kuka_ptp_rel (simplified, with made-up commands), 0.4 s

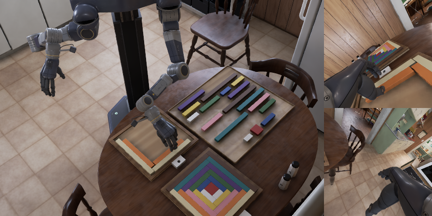R joints 100 75 -55 129 70 -102 43, 332 -401 263, 0 0 -100, 88 -48 0, 96, tips 15 -12 123, 21 106 124, 4 106 125, -13 107 122, -28 104 102. L joints -6 48 -46 58 -23 -79 77, 665 65 58, 30 18 -94, -81 -47 -35, 32, tips 15 -24 124, 24 -70 125, 7 -70 125, -10 -40 66, -21 -39 59. Torso joints 514. Base. Camera 1575 -97 1434, -64 10 -76, 21 98 -5

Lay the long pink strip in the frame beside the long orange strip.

R: PTP_REL {A1 0.07, A2 -0.09, A3 -0.07, A4 -0.07, A5 -0.06, A6 0.07, A7 -0.13}
L: PTP_REL {A1 13.49, A2 -7.72, A3 1.51, A4 16.61, A5 1.68, A6 -1.49, A7 -12.39}
L: GRIP(31.8)
